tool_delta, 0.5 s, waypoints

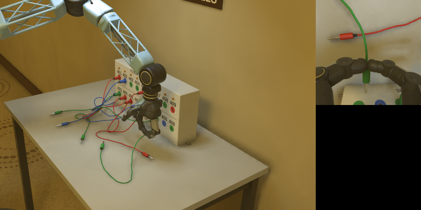R -27 810 1406, -8 99 7, -60 -11 79, 0, tips 0 -14 158, 30 126 155, 0 7 160, -30 126 155. Base. Camera 888, 1 43 90, 100 -3 0

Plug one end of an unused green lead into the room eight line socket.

R501489508501500503501t500503498i500500501m500495497 B500500500
